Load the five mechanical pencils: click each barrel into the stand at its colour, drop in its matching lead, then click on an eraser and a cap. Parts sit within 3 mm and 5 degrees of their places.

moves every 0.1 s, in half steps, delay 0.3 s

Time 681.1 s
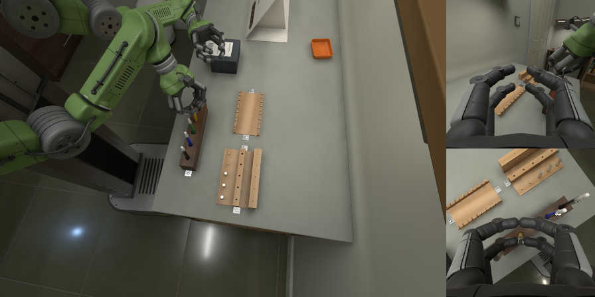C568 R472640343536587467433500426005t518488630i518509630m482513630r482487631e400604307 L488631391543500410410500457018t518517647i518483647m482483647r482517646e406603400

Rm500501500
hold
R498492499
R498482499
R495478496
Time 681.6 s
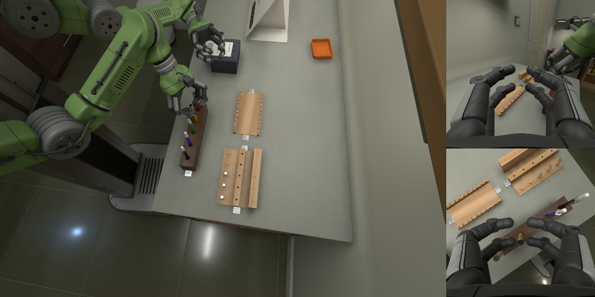C568 R472640343536587467433500426018t518483631i518517630m482517631r482483631e400604307 L488631391543500410410500457018t518517647i518483647m482483647r482517646e406603400

R491482490
R486488486
R484494482
R485502485
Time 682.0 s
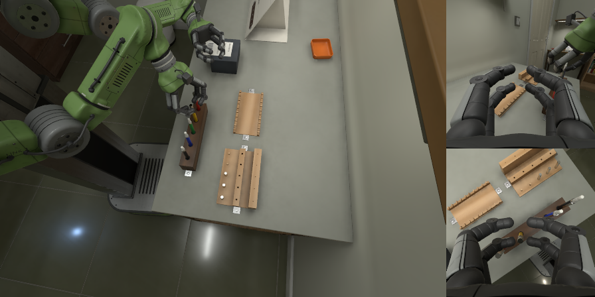C568 R471637342536587467433500426018t518483631i518517630m482517631r482483631e400602306 L488631391543500410410499457018t518517647i518483647m482483647r482517646e406603400

R491510490
R497514497
R498516499
R497518497
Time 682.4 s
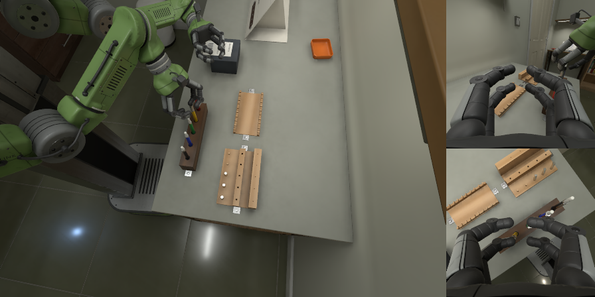C568 R469637339536587467433500426018t518483631i518517630m482517631r482484630e397603304 L488630391543500410410500457018t518517647i518483647m482483647r482517646e406603400

Rr500497503
hold
Rr500495505
Rr500494506
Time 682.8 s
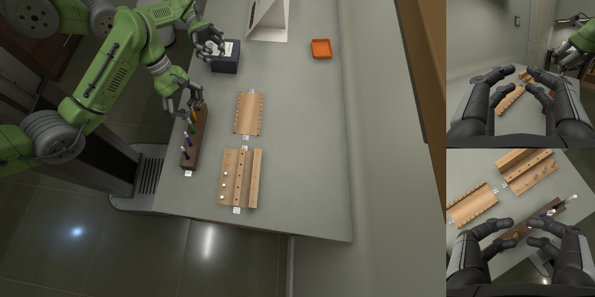C568 R469638340536587468433501426018t518483631i518517630m482517631r482486627e397604304 L488631391543500410410500457018t518517647i518483647m482483647r482517646e406603400

Rr500494507
Rr500493507
R498502495497500501500r500493508
R498484495r500492508
R513474484r500492507
R537476463r500495503
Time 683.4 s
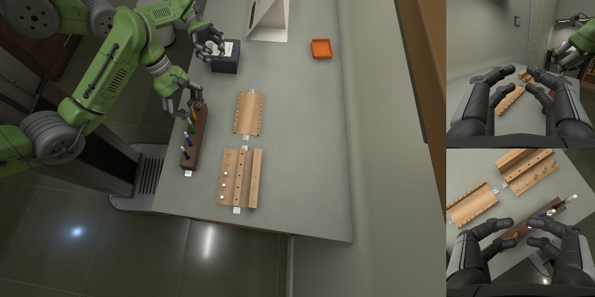C568 R469638340536588468433501426018t518483631i518517630m482517631r482485628e397604304 L488630391543500410410500457018t518517647i518483647m482483647r482517646e406603400

R553488440r500503497
R557504420r500505495
R554518407
R549530403
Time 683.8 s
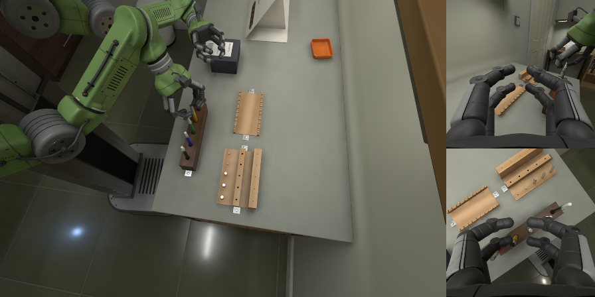C568 R474634335536588468433500426018t518483631i518517630m482517631r482478635e400602303 L488631391543500410410499457018t518517647i518483647m482483647r482517646e406603400

R544542405
R539552410
R537562416
R536570424
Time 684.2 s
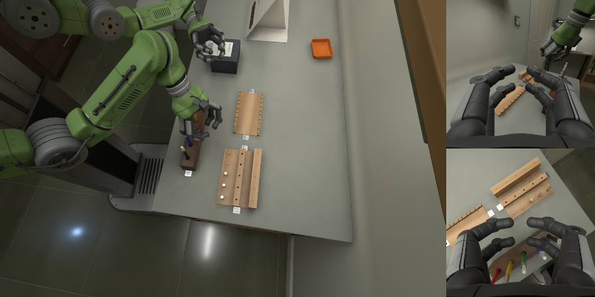C568 R485639317535588468433500426018t518483631i518517630m482517631r482482631e400606297 L488630391543500410410500457018t518517647i518483647m482483647r482517646e406603400

R531576437
R524580454
R519574471
R513566484
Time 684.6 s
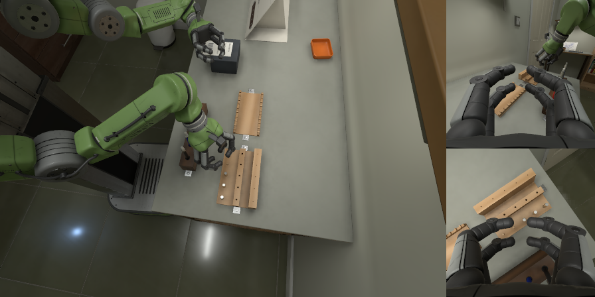C568 R494652300535588467433499426018t518483631i518517630m482517631r482483631e401610293 L488630391543500410410500457018t518517647i518483647m482483647r482517646e406603400

R508554492
R502540496
R498526499
hold
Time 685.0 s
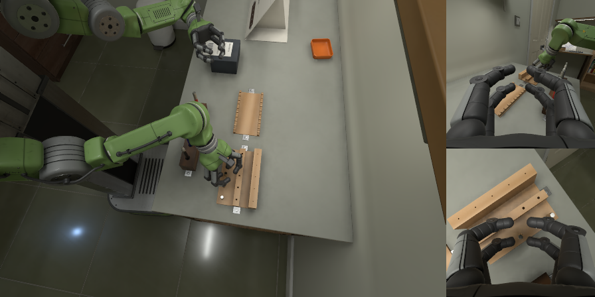C568 R498667295535588467433499426018t518483631i518517630m482517631r482483631e402612292 L488631391543500410410500457018t518517647i518483647m482483647r482517646e406603400

hold
hold
hold
hold
